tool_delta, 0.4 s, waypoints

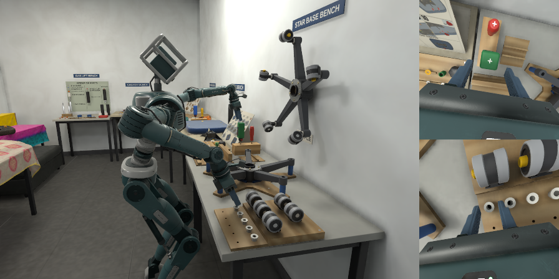R 100 451 882, 42 90 8, 20 0 -98, 36. L 203 251 1696, 27 96 4, 16 0 -99, 66. Base. Camera 500, 0 23 97, 100 0 0

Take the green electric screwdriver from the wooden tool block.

R500501501500500500500 L500501500500500500500 B500499500
